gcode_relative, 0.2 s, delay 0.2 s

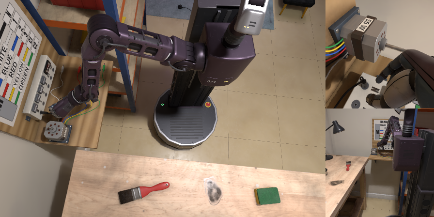R 215 -691 106, -29 -80 -52, 94 -34 -1, 12, tips 13 22 104, 12 57 105, 6 37 60, -8 35 53, -18 33 48. Base. Camera 522 -292 998, -32 6 -94, 2 100 6

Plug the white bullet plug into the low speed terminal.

G91 G1 X-23.6 Y6.6 Z-0.9 A1.4 B0.6 C-12.4 S10.7
